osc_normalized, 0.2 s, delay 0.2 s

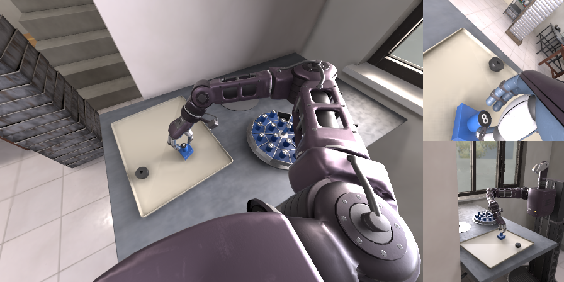R 403 -21 73, 0 0 -100, -11 99 0, 30, tips 12 18 105, 20 61 106, 5 61 105, -8 34 56, -18 33 50. Base. Head -20 57. Camera 116 -26 510, 51 -18 -84, -34 -94 0

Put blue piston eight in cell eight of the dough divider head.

[0.002, 0.000, -0.041, 0.000, 0.000, 0.000, 0.59, 0.000, 0.008, 0.000, 0.000, -0.015, 0.000, 0.000, -0.007, 0.000, 0.000, 0.000, 0.000, 0.000, 0.000, 0.000, 0.000, 0.000, 0.000, 0.000, 0.000]
